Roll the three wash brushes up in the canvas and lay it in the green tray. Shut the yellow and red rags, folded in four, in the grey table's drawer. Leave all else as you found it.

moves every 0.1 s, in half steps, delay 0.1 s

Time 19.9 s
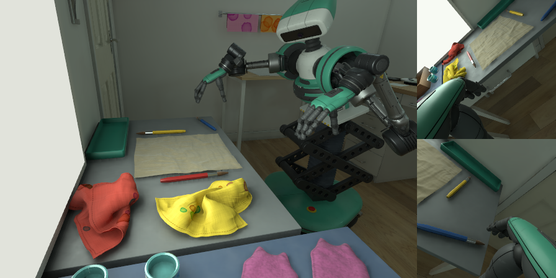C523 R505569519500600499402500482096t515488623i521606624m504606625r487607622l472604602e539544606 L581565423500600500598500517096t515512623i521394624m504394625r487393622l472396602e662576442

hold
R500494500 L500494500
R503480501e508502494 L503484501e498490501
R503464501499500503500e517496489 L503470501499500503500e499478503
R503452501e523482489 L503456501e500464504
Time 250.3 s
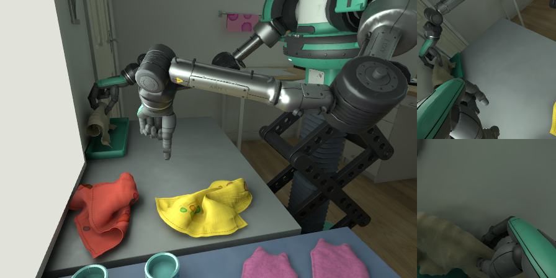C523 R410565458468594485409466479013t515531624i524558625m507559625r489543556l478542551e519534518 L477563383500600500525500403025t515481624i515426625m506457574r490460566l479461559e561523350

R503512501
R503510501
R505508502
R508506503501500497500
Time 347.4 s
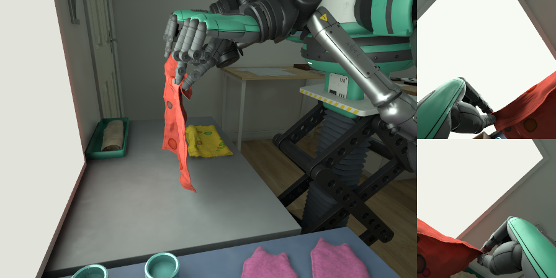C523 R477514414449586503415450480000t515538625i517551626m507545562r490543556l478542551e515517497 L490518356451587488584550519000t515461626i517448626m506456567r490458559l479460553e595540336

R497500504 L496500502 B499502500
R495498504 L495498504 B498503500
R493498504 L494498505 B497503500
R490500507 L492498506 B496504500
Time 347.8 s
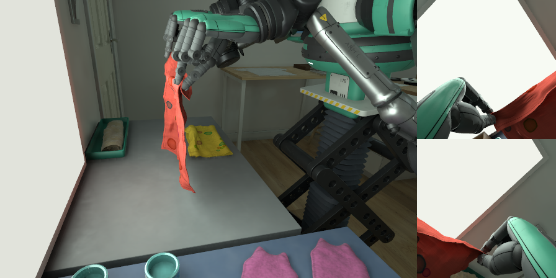C523 R477514414449586503415450480000t515538625i517551626m507545562r490543556l478542551e516517497 L490518356451587488584550519000t515461626i517448626m506456567r490458559l479460553e595540336

R491498509 L490498507 B496505500
R489498510e498492514 L489500510 B495506500
R487500509 L487500509 B495507500
R486500512 L486498512 B494508500
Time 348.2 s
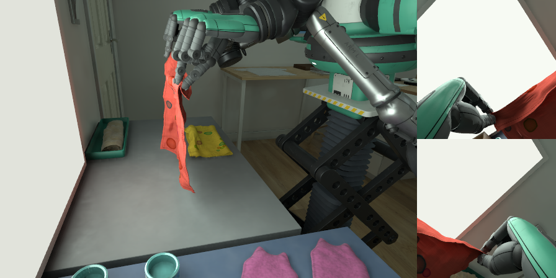C523 R477514414449586503415450480000t515538625i517551626m507545562r490543556l478542551e518516497 L490518356451587488584550519000t515461626i517448626m506456567r490458559l479460553e595540335

R485500514 L484500512 B493508500
R483500515 L482500513 B493508500
R483498515 L481498516 B493509500
R478498515 L479498517 B492510500
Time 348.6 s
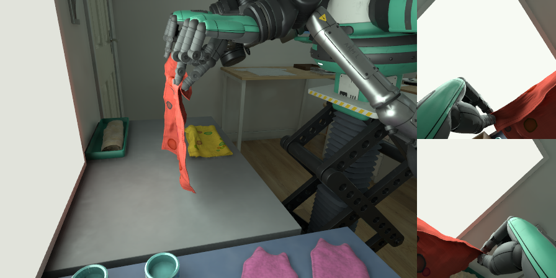C523 R477514414449586503416450480000t515538625i517551626m507545562r490543556l478542551e522516498 L490518356451587488584550519000t515461626i517448626m506456567r490458559l479460553e594541334

R477500516 L478500515 B491511500
R479498517 L479498517 B491511500
R477498518 L478498519 B490512500
R476500519 L476498519 B490512500
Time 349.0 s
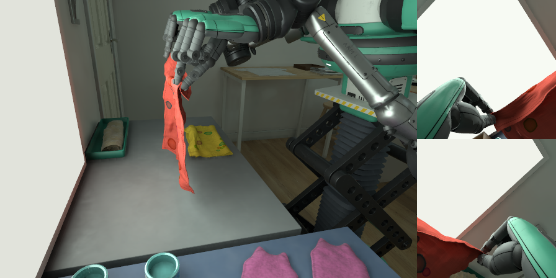C523 R477513414449586503415450481000t515538625i517551626m507545562r490543556l478542551e528516498 L490518356451587488584550520000t515461626i517448626m506456567r490458559l479460553e593541333

R476500519 L474500519 B490513500
R475498521 L474500519 B490513500
R472500520 L475500521 B489513500
R475500521 L475498521 B489513500
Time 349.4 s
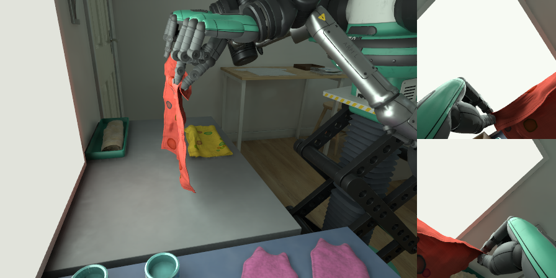C523 R477514414449586503415450480000t515538625i517551626m507545562r490543556l478542551e534515497 L490518356452587488584550520000t515461626i517448626m506456567r490458559l479460553e593540332

R475498521 L473498522 B489514500
R473498522e503490521 L473498522 B489514500
R470498521501500502500e503488521 L472500520 B488514500
R472498520e503492519 L472500520 B488514500
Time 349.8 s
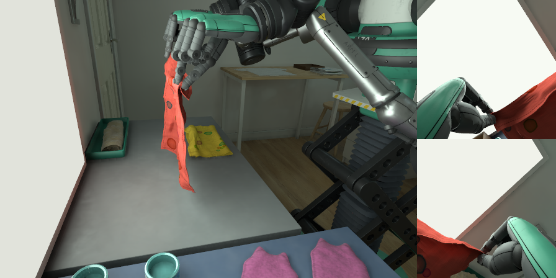C523 R477514414449586503416450480000t515538625i517551626m507545562r490543556l478542551e541513497 L490518356452587488584550520000t515461626i517448626m506456567r490458559l479460553e594539331

R473498522 L473498522 B489514500
R473498522 L473498522 B489513500
R472500520 L470498521 B489513500
R472502520 L472500520 B489513500
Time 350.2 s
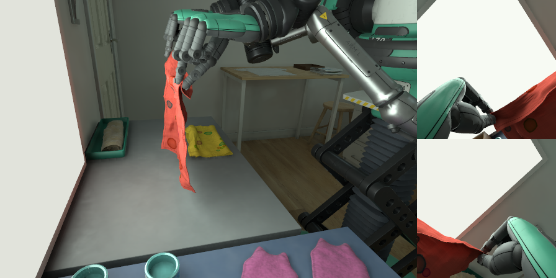C523 R477513414448586503416450480000t515538625i517551626m507545562r490543556l478542551e548513495 L490518356452587488585550520000t515461626i517448626m506456567r490458559l479460553e594538331

R474498519 L475498521 B489514500
R474498519 L477500520 B489513500
R477498520 L476500519 B490513500
R477500520 L476498519 B490512500
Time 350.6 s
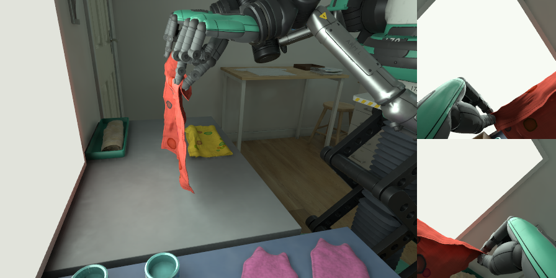C523 R477513414448586503416450480000t515538625i517551626m507545562r490543556l478542551e554512493 L491518356451587488584550520000t515461626i517448626m506456567r490458559l479460553e596536330

R476500519 L474500519 B491512500
R477500516 L477498518e482488509 B491511500
R479498517 L479498517 B491511500
R479498517 L480500514 B491510500
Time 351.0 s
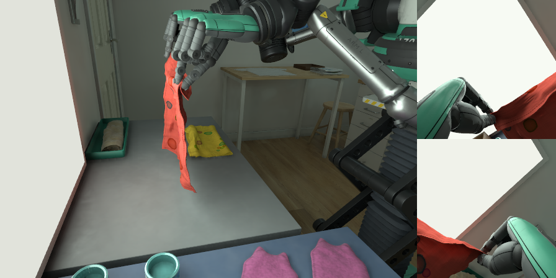C523 R477514413448586503416450480000t515538625i517551626m507545562r490543556l478542551e559511491 L490518356452587488584550520000t515461626i517448626m506456567r490458559l479460553e597534329

R481498516 L481498516 B492510500
R482498513 L483498515 B493509500
R482500513 L482500513 B493509500
R484500512 L484500512 B494508500
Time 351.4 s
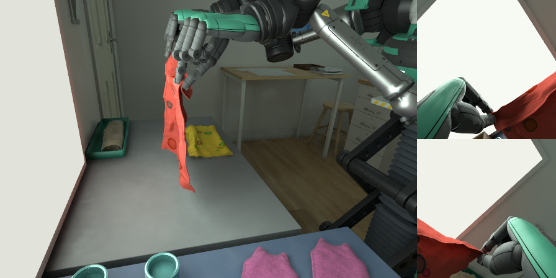C523 R477513414448586503416450480000t515538625i517551626m507545562r490543556l478542551e564511488 L490518356451587488584550520000t515461626i517448626m506456567r490458559l479460553e598532329

R487500511 L487498511 B494507500
R489500510 L489498510 B495506500
R489498510 L489500510 B495505500
R491498509 L490500507 B496505500
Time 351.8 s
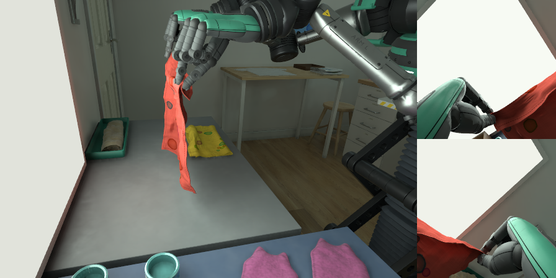C523 R477514413448586503416450480000t515538625i517551626m507545562r490543556l478542551e567510487 L491518356451587489584550520000t515461626i517448626m506456567r490458559l479460553e599531329

R492500506 L492500506 B497504500
R494500505 L495498504 B498503500
L496500502 B498502500
R497498504 L497500504
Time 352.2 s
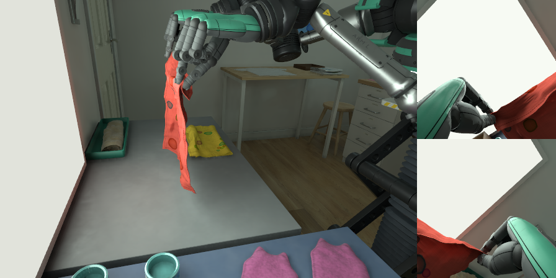C523 R477514413448586503416450480000t515538625i517551626m507545562r490543556l478542551e568510486 L491518355451587489584550520000t515461626i517448626m506456567r490458559l479460553e599531329

L499498503
R500498500
hold
hold
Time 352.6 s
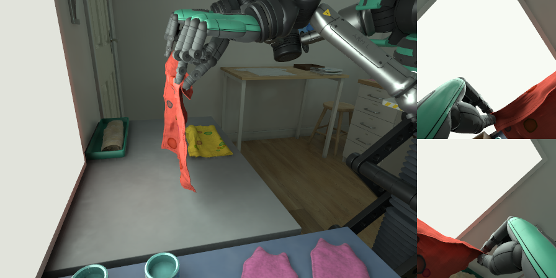C523 R477513414448586503416450480000t515538625i517551626m507545562r490543556l478542551e568510486 L490518356451587488584550520000t515461626i517448626m506456567r490458559l479460553e599530329

hold
hold
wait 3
R504500500 L504500500
R512500501 L511500499e503498483
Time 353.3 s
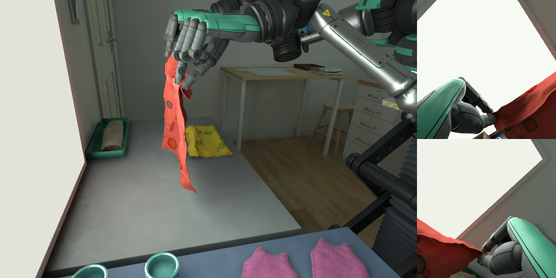C523 R477514414448586503416450480000t515538625i517551626m507545562r490543556l478542551e568510486 L490518356451587489584550520000t515461626i517448626m506456567r490458559l479460553e600531329

R521500501501500497500 L521502498e505494469
R528502502 L530502498501500497500e509494464
R533502499501500497500 L533504499e512500474
R536502500 L536504500501500497500e514508482
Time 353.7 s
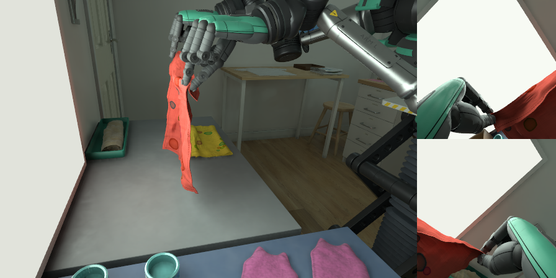C523 R482514414449586503415451480000t515538625i517551626m507545562r490543556l478542551e570510488 L495519356452587489585549520000t515461626i517448626m506456567r490458559l479460553e601530323

R536502500501500497500 L536506500500500496500
R534504501500500496500 L535504499500500496500
R533502499 L533502499501500497500
R536502500501500497500 L535502499501500497500
